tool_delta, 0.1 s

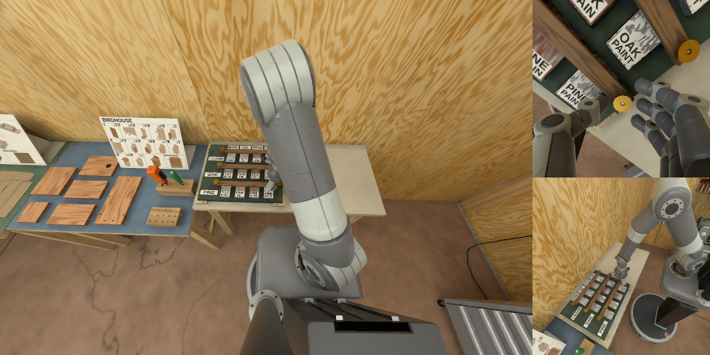R 65 808 433, 5 100 5, 72 -7 69, 40, tips 0 -31 176, 30 27 178, 0 33 178, -30 27 178. Base. Camera 879, 0 87 50, 100 0 0

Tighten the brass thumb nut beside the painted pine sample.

R500504499507501477496t500500500i500501500m500496500r500500500 B500500500
